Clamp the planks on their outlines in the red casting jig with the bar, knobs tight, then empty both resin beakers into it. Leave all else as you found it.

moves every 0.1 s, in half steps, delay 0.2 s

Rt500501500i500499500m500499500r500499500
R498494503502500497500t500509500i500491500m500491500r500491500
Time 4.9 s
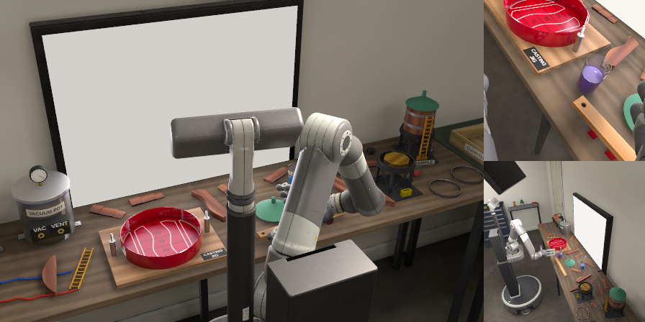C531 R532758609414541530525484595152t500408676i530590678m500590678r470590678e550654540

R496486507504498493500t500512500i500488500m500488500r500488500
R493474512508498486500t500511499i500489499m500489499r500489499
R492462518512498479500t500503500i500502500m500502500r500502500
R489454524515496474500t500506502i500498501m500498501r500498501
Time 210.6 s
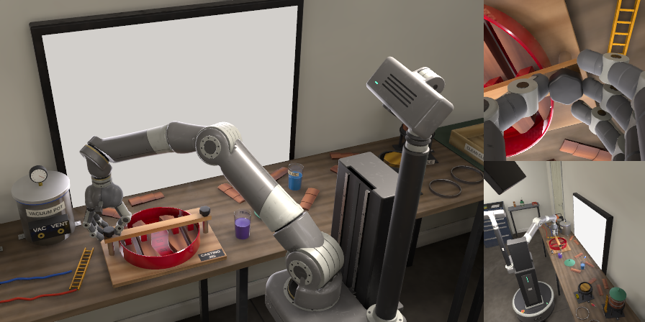C531 R398775611500600500402500520031t500473676i530521677m500528678r470520677e486679577

R499500502502602501500t500507498m500493499
R499500502500602500500t500510497i500499500m500492498r500499500
R499500502500604500500i500498500
R499500502500604500500
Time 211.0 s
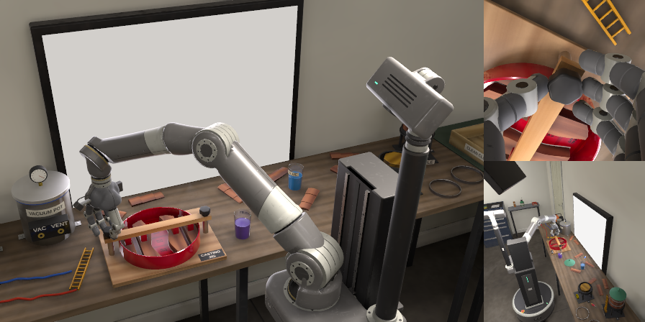C531 R397775611500600500453500588031t500473676i530523677m500527678r470521677e484678573

R499500502500602500500
R501500503500602500500t500508498
R501500503500602500500t500507498i500501500m500493498e493500484
R501500503500604500500r500501500
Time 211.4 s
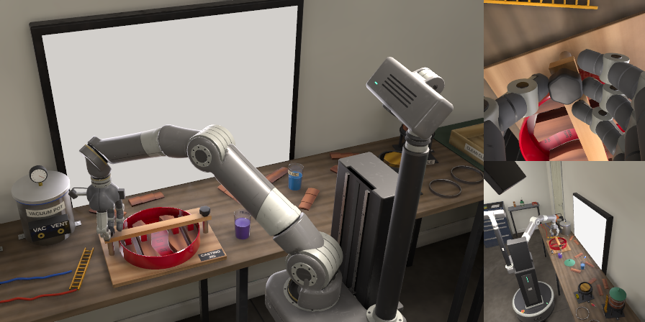C531 R397775611500600500520500598031t500473676i530521677m500528678r470520677e481678567

R501500503500606500500t500506498
R502500501501606498500i500501500
R502500501501608498500
R502500501500608500500e490500481
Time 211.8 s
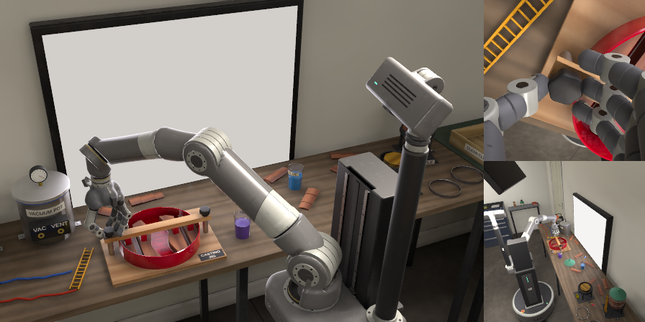C531 R397775611500600500589500545031t500473676i530522677m500527678r470521677e479678563

R502500501500608500500t500509497i500499500r500499500
R502500501500608500500m500492498
R503500499501608498500t500510497
R503500499500598500500t500506498m500494499
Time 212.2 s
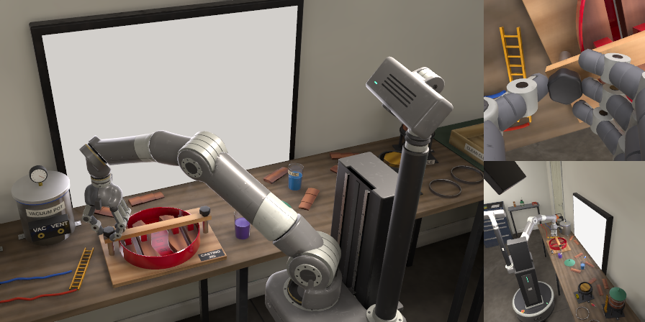C531 R397776611500600500593500464031t500473676i530522677m500528678r470521677e476679558

R503500499500558500500t500502500m500498500
Rt500499500i500502500m500501500r500502500
R501500498500502500500t500498500i500503500m500502500r500503500
Rt500497500i500505500m500504500r500505500
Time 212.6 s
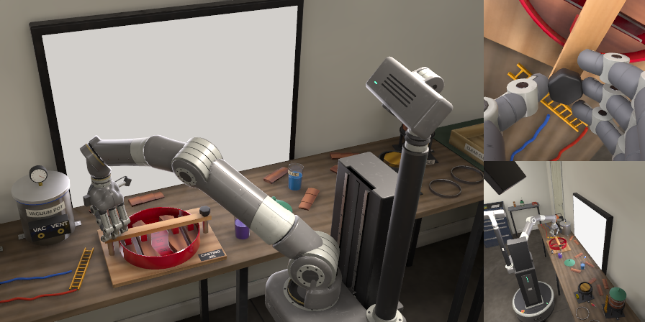C531 R397775611500600500567500426032t500472676i530521677m500528679r470520677e474680555

Rt500496499i500506500m500505499r500506500
Rt500494500i500507501m500503500r500508501
Rt500496500i500506501
R500500500500490500500r500505501
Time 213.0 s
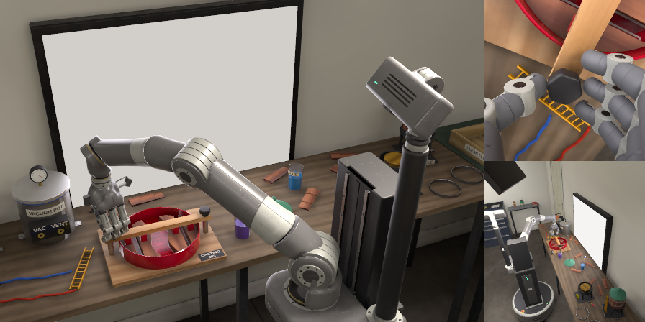C531 R397775611500600500567500426041t500468676i530528677m500532678r470527677e474680554

R500500500500450500500e509496517
R500500500500410500500
R500498500500394500500i500501500
R500498500500394500500
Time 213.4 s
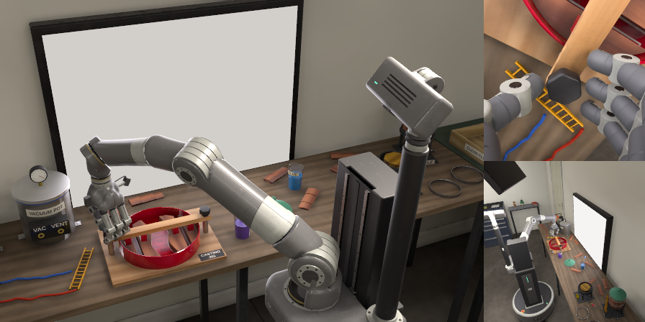C531 R397776611500600500589500455043t500466676i530531678m500533678r470531678e476679557

R500500500500394500500
R502500501500394500500e516494528
R500500500500392500500
R500500500500392500500
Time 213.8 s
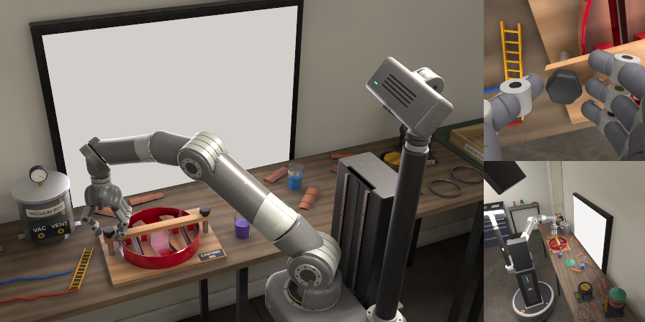C531 R397776611500600500597500524043t500466676i530532678m500533678r470531678e479678562

R499500497500394500500
R500500500500394500500
R502500501500396500500
R500500500498398499500e514502527
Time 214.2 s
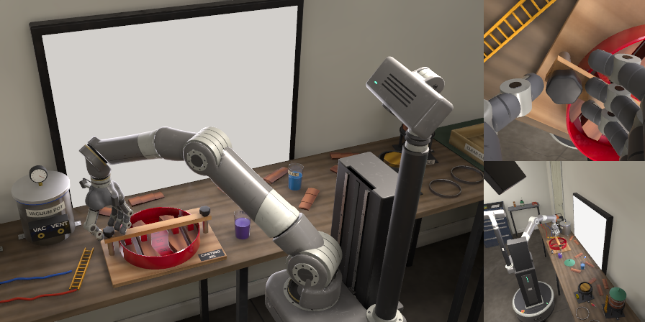C531 R397776611500600500548500588043t500466676i530532678m500533678r470531678e481678567

R500498500500398500500
R502500501500398500500
R501500498500398500500
R498500499498398499500
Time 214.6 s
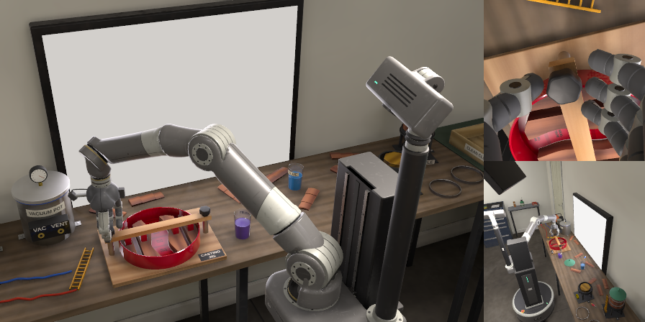C531 R398775611500600501462499593043t500466676i530532678m500533678r470531678e484678572

R500500500498398499500
R500500500500400500500
R500498500500398500500e512506523
R500500500500398500500
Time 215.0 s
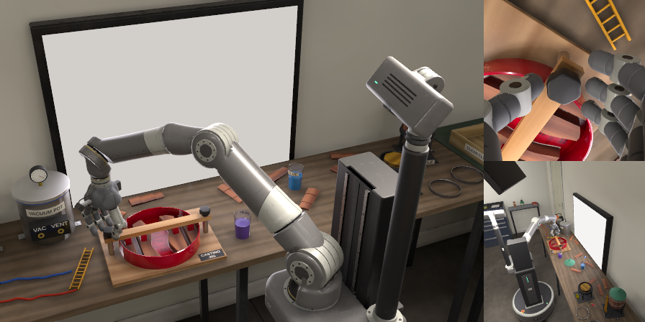C531 R397776611500600500412500548043t500466676i530532678m500533678r470531678e485679576

R502500501500398500500
R501500498500398500500
R500500500500398500500
R500502500500398500500
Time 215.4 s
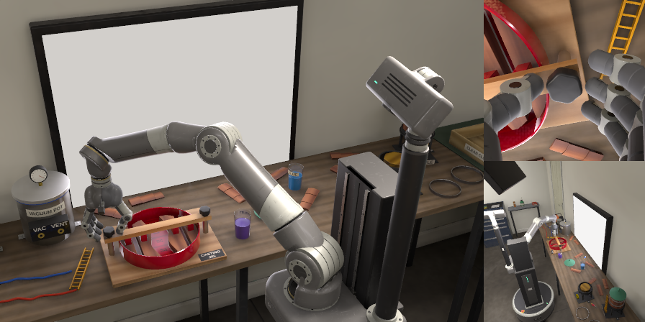C531 R397775611500600500407500463043t500466676i530532678m500533678r470531678e488680580

R500500500500398500500t500505500i500495500m500494499r500496500e507512520
R500498500500398500500
R500500500500414500500m500494500r500496500e509512521
R500500500500456500500t500505500i500495500m500495500r500496500
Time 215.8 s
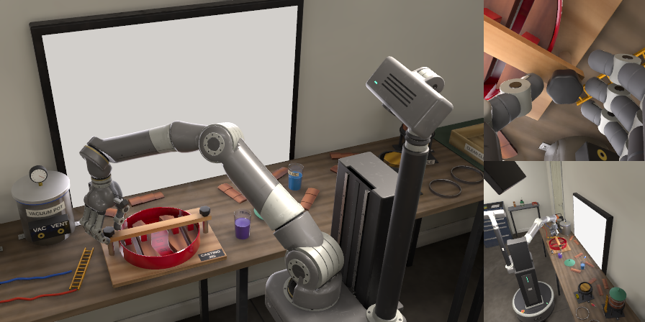C531 R397776611500600500452500412040t500467676i530530678m500530678r470530678e489682584

R502500501500488500500t500502500i500499500m500499500r500499500
Rt500505499i500498500m500497499r500498500
R500500500501518498500t500509497i500497499m500495498r500497499
R500500500501558498500t500510497m500494498r500496499
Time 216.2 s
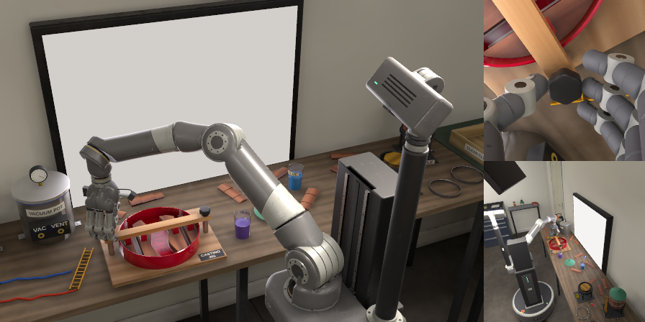C531 R397775611500600500480500402034t500471676i530526678m500528678r470526678e490683586

R499500497500590500500t500511497i500495499m500492498r500495499
R499498497499600502500m500491498
R499500497500602500500
R498500499500602500500i500498500m500490498r500498500
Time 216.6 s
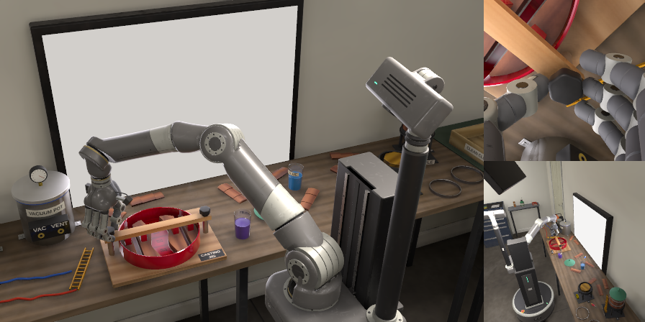C531 R398776611500600500436500423031t500473675i530522677m500528678r470522677e489682583

R498498499500602500500
R498498499500602500500t500509497m500491498
R498500499502602501500t500507498i500501500m500492498r500501500
R497500501502602501500t500506498m500494498
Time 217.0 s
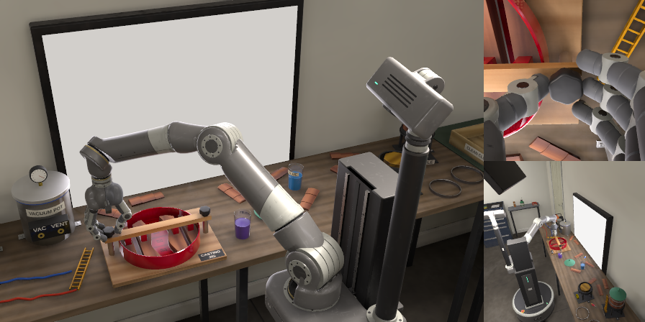C531 R398776611500600500401500490031t500473676i530520677m500528678r470520677e487680578

R497500501500602500500t500505499m500494499r500502501e492498486
R497500501500602500500i500502500m500493498
R499500502500602500500t500507498i500501500
R499500502500602500500r500500499
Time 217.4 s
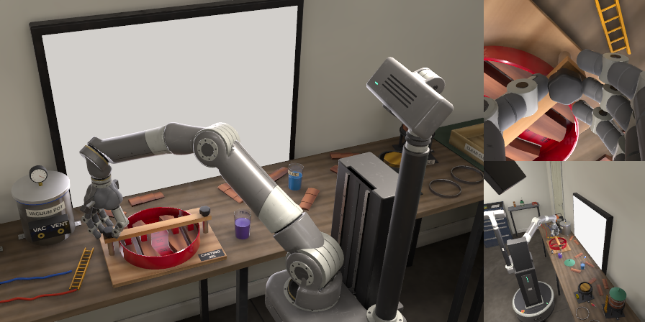C531 R398776611500600500429500570032t500472676i530521677m500527678r470522677e485679574

R499500502500602500500i500499500r500499499
R499500502500602500500t500508498
R499500502500604500500m500493498e493498484
R499500502500604500500t500509497m500492498r500499500
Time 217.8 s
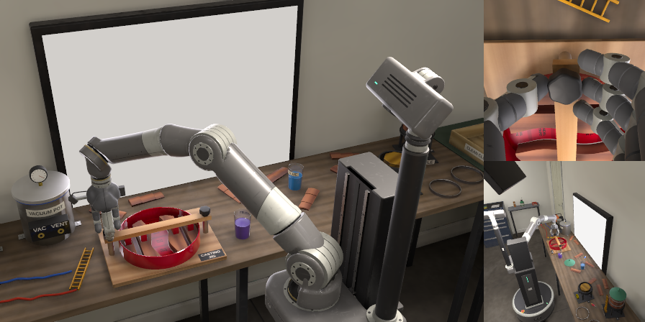C531 R397776611500600500498500600031t500472676i530521677m500527678r470521677e482678570

R501500503500604500500
R502500501503606499500
R502500501501608498500t500508498
R502500501500608500500t500507498r500501500e489502482
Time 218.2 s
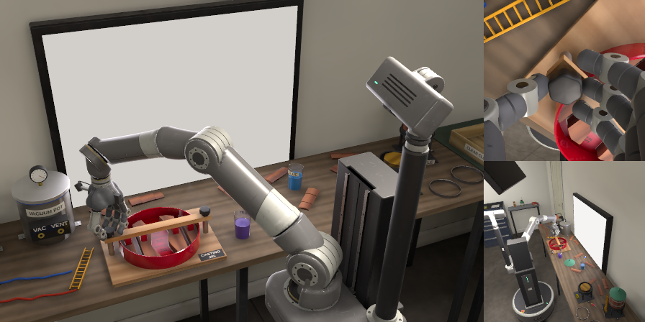C531 R397776611500600500563500577031t500473676i530521677m500527678r470521677e480678565

R502500501500606500500
R503500502500608500500
R502500501500608500500
R502500501500608500500
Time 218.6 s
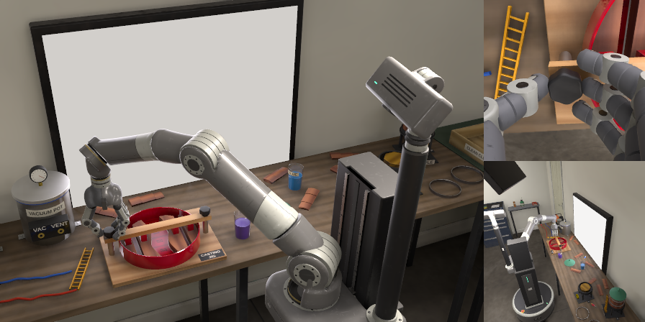C531 R397776611500600500600500507031t500473676i530521677m500527678r470521677e477679560

R503500499500608500500
R503500499501582498500t500504499m500496499e490504485
R503500499501540498500t500501500m500500501
R501500498500510500500t500499500i500502500m500502500r500502500
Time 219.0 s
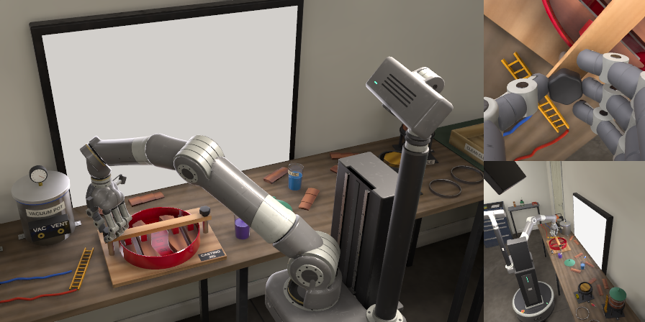C531 R397776611500600500571500429031t500473676i530521677m500527678r470521677e475680555

R501500498t500497500i500503500m500503500r500503500
Rt500496499i500505500m500504499r500505500
Rt500495500i500508501m500505500r500507501
Ri500508501m500502500r500507501
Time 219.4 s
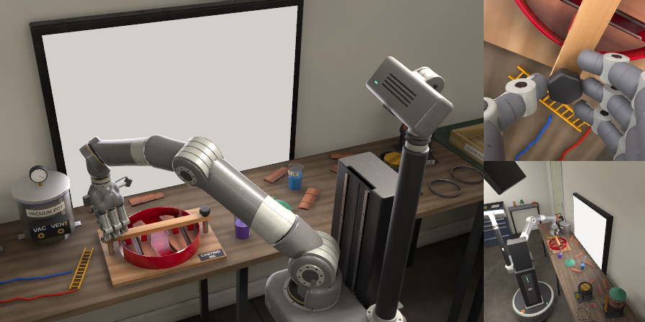C531 R397776611500600500567500426036t500470676i530522677m500530678r470523677e475680555

Rt500497500
Rr500503501
R499500497
R499500497500476500500i500502500r500502500
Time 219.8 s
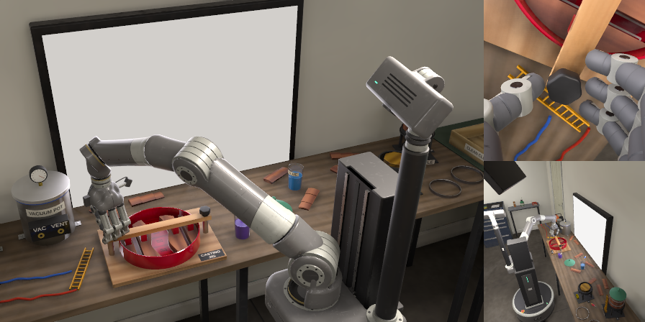C531 R397776611500600500567500426043t500466676i530530678m500533678r470530678e475680555

R499500497500434500500r500501500
R502500501500406500500
R502500501500398500500
R500498500500396500500
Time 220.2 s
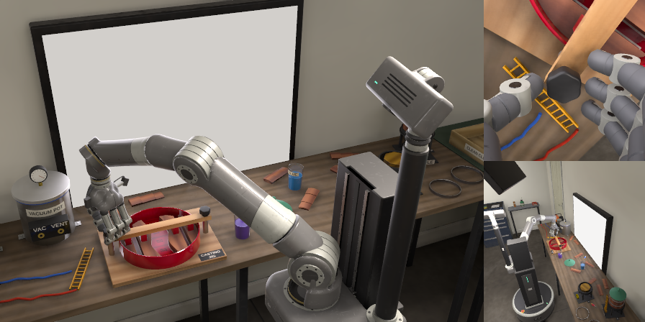C531 R397776611500600500588500452043t500466676i530532678m500532678r470532678e476679558

R500498500500396500500
R499500502500396500500e515498530
R500500500500396500500
R500500500500396500500
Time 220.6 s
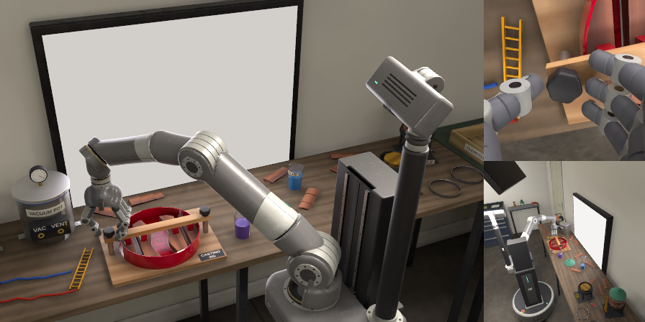C531 R397776611500600500596500529043t500466676i530532678m500532678r470532678e479678563

R501500498500396500500
R500500500498398499500
R500498500498398499500
R500500500500396500500
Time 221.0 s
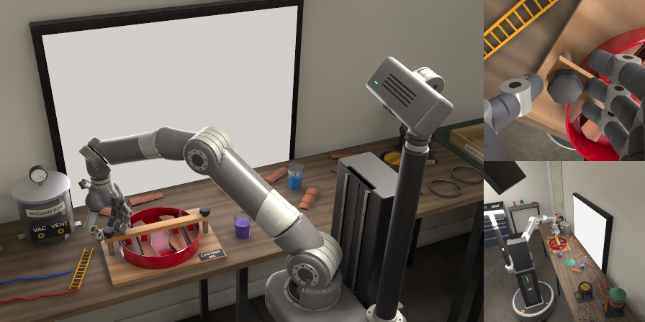C531 R397776611500600500546500589043t500466676i530532678m500532678r470532678e481678567

R501500498500396500500e514502527
R500500500500396500500
R499500502500398500500
R500500500500398500500
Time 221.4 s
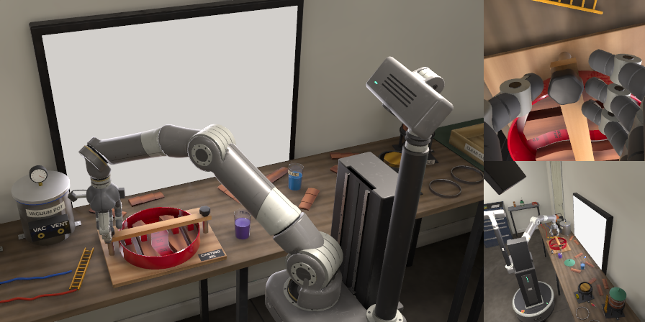C531 R397776611500600500469500595043t500466676i530532678m500532678r470532678e484678572

R501500498500396500500
R502500501500396500500
R500500500498396499500
R500500500500396500500e509508524
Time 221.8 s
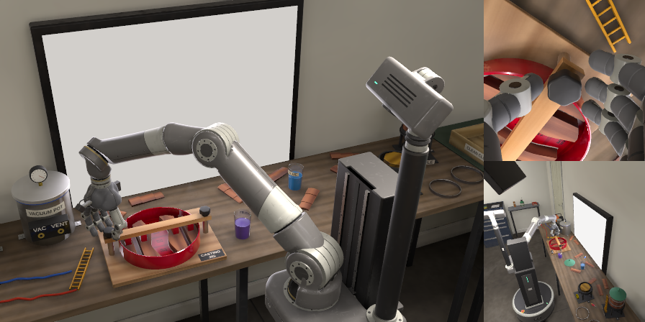C531 R397776611500600500411500545043t500466676i530532678m500532678r470532678e486679576

R500500500500396500500
R502500501500398500500
R500500500500400500500
R500500500500402500500
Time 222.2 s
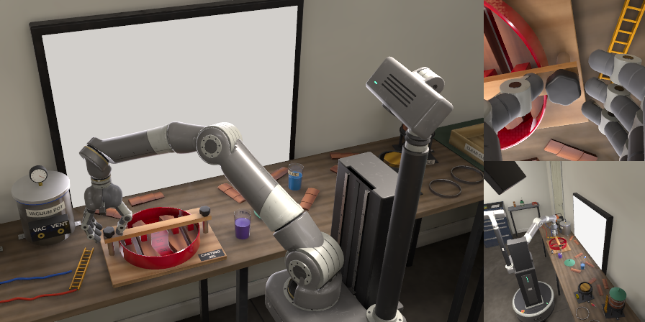C531 R397776611500600500405500468043t500466676i530532678m500532678r470532678e488680581

R500498500500402500500
R501500498500402500500e508510518
R500500500501402498500
R500500500500402500500
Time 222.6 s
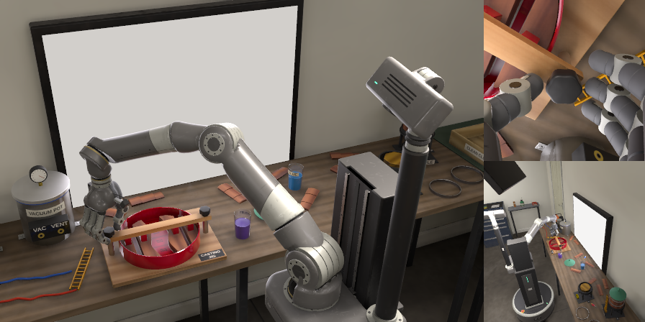C531 R397776611500600500462500407043t500466676i530532678m500532678r470532678e489682584

R500500500500402500500
R502500501500402500500t500505500i500496500m500495500r500495500
R498500499500400500500e510516527
R500500500500408500500i500496500m500495500r500495500e516528544
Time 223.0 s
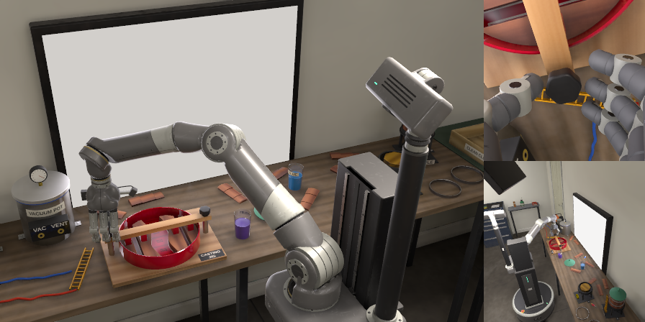C531 R397776611500600500536500407042t500466676i530532678m500532678r470531678e490684587

R502500501500444500500t500505500i500496500m500495500r500495500
R500500500500482500500t500499500i500496500
Rt500501500i500501501m500499500r500499500
R499500497500508500500t500505499i500499500m500497499r500499500
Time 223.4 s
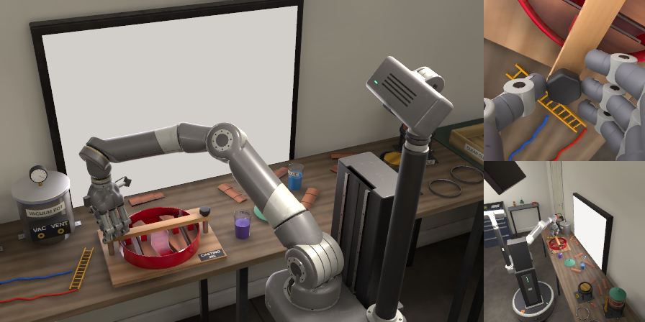C531 R397776611500600500572500431034t500470676i530528678m500527679r470526678e492687592

R500500500500542500500t500510497i500498499m500495498r500497499
R501500498500578500500t500512496i500495498m500493498r500496498e489480471
R501500498500596500500e480466447
R501498498500600500500t500511497i500496499m500492498r500496499e478468443
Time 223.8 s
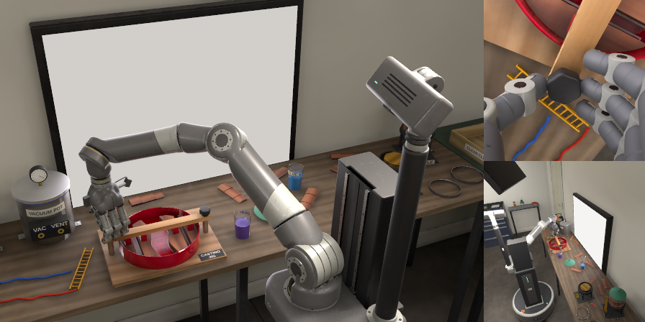C531 R397776611500600500556500417032t500472676i530526678m500527678r470523678e491686590

R501498498500602500500
R501498498500604500500r500498500
R500498496500604500500
R500498496500604500500m500491498
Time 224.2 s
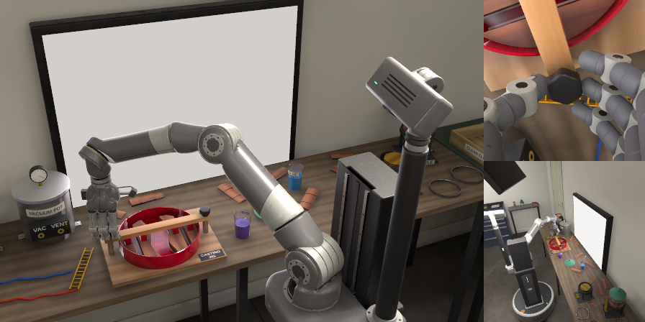C531 R397776611500600500473500404031t500473675i530521676m500527678r470519676e488681581

R500498496500604500500
R499500497500604500500
R499500497500604500500t500509497
R498498496500604500500i500501501
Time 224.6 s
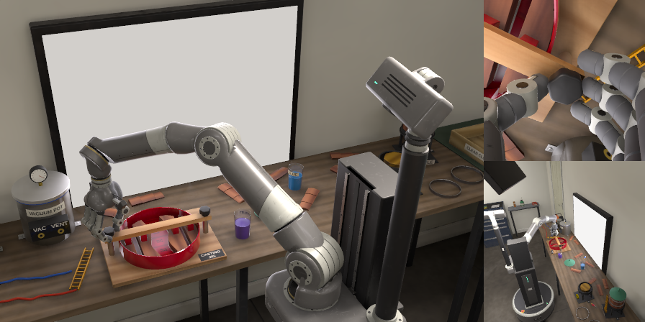C531 R398776611500600500418500443031t500473675i530521676m500527678r470519676e486679576

R498498496500604500500e492496482
R498498496500604500500m500492498
R499500497500604500500t500509498r500501501
R498500499500604500500
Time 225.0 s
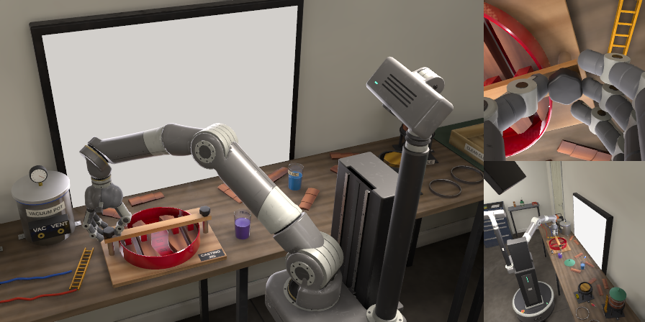C531 R398776611500600500402500518031t500473675i530522677m500527678r470519676e484678572

R497498498500604500500
R497500498500604500500t500507498
R498500499500604500500t500506498i500501500m500494498r500501500e489500482
R498500499500604500500t500505498
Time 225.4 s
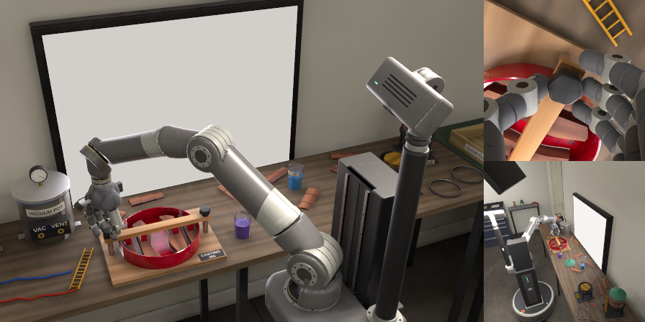C531 R397776611500600500453500588031t500473676i530522677m500527678r470520677e481678567

R498500499500604500500t500504499i500502500m500494499r500502500
R500500500500604500500i500501500m500493498r500501500
R500500500500604500500t500506498m500492498
R500500500500604500500t500507498i500499500m500491498r500499500
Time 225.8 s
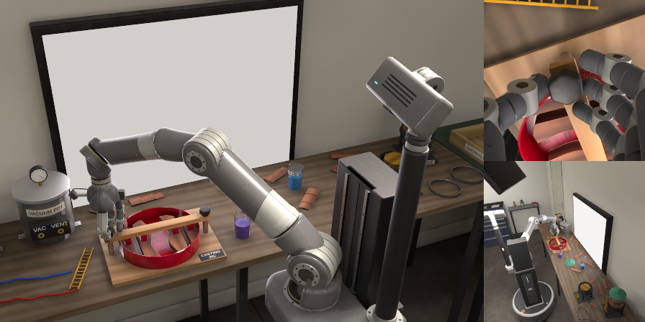C531 R397776611500600500520500598032t500473676i530524677m500528679r470521677e479678562

R500500500501606498500t500508498e488506481
R500500500501608498500i500498500m500491498r500498500
R500500500500610500500
R502500501500610500500
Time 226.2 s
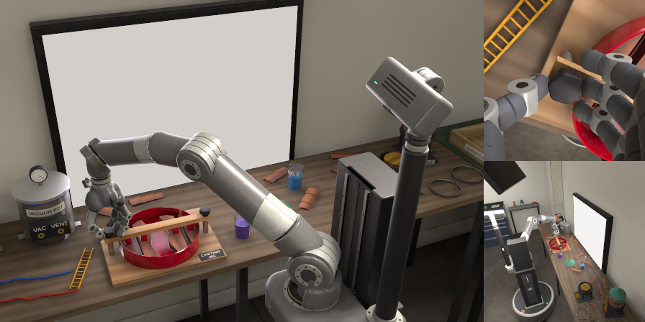C531 R397776611500600500585500553031t500473676i530523677m500528678r470521677e476679558

R503500499500608500500t500506498m500493498
R503500499500608500500t500505498i500501500r500501500
R503500499500608500500t500504499m500494499
R501500498500576500500t500502499m500498499
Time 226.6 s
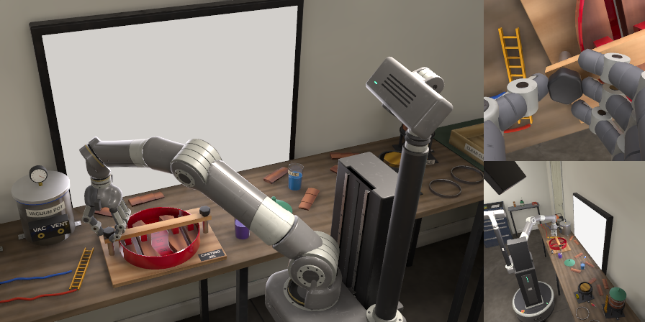C531 R397776611500600500596500473031t500473676i530522677m500527678r470520677e472681552

R501500498500532500500t500501500i500499500m500501500r500499500
Rt500499500i500501500m500502500r500501500
Rt500498500i500503500m500504500r500503500
Rt500497500i500505500m500505500r500505500
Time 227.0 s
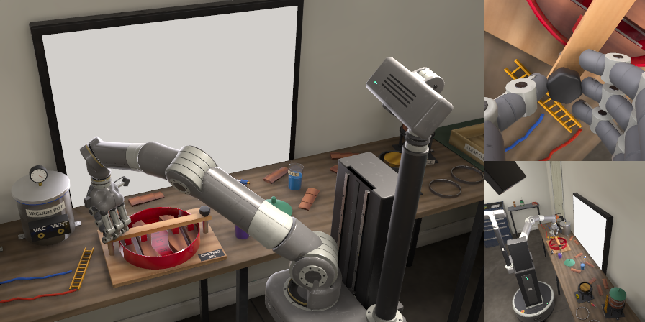C531 R397776611500600500574500433034t500471676i530522677m500528678r470520677e471683549

Rt500492500i500509501m500507500r500512501
Rt500492500i500508501m500504500
Rt500495500i500507501
R500498500500498500500r500504500
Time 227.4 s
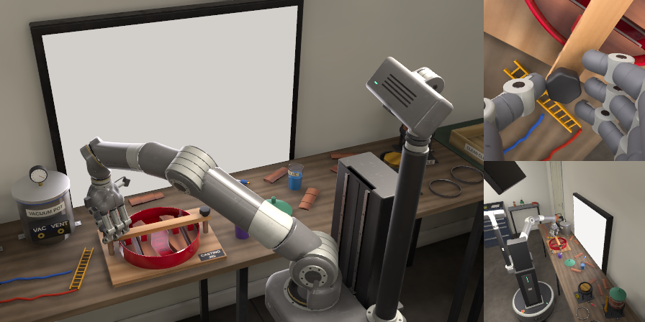C531 R397776611500600500575500434044t500467676i530529678m500533678r470528678e471683549

R500500500500470500500i500502500
R500500500500430500500t500501500
R500500500500406500500r500501500e516488528
R500500500500402500500
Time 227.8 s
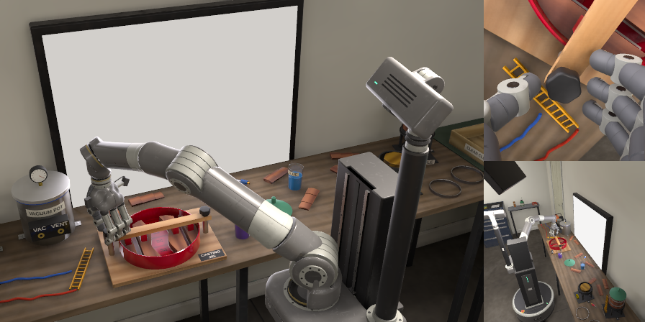C531 R397776611500600500589500455048t500463676i530534678m500534679r470533678e472682551

R500498500500402500500
R500498500500402500500
R500500500500402500500
R500500500500402500500
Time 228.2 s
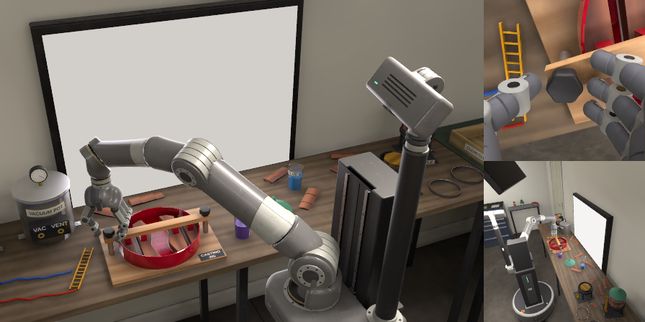C531 R397776611500600500598500519048t500464676i530534678m500535679r470534678e475680556

R500500500500402500500
R500500500500402500500
R502500501500402500500
R500498500500402500500e516494528
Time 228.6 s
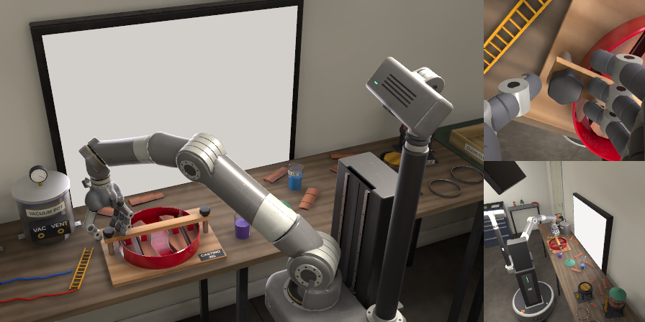C531 R397776611500600500550500586047t500464676i530534678m500535679r470534678e477679561

R500498500500402500500
R502500501500402500500
R501502498498402499500
R501500498498402499500
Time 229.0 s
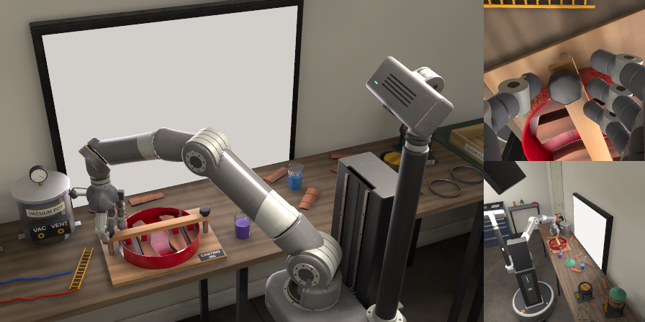C531 R397776611500600501477499597047t500464676i530534678m500535679r470534678e481678566

R500500500500402500500
R500500500500402500500
R500500500500402500500
R500500500500404500500
